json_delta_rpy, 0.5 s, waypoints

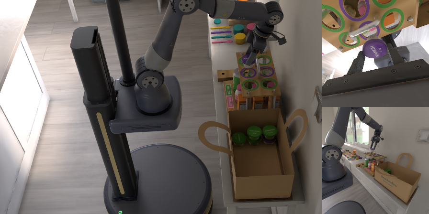R 466 55 287, -35 3 -94, -11 -99 1, 56. Base. Camera 257 -1338 1468, -9 69 -72, 99 2 -11

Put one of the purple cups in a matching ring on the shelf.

{"arm": {"position": {"x": 3.2, "y": 9.6, "z": -38.3}, "rotation": {"roll": 0.3, "pitch": -0.2, "yaw": 1.4}, "grip": 0.49}}
